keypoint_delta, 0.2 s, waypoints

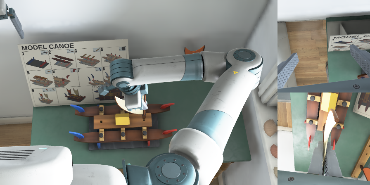R 19 1116 458, 25 97 1, -6 0 100, 6. L -480 1003 671, 0 100 0, 99 0 15, 128. Base. Camera 1362, 0 91 41, 100 0 0

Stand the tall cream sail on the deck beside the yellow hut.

R501501501499500506500500495 L500500500 B500500500
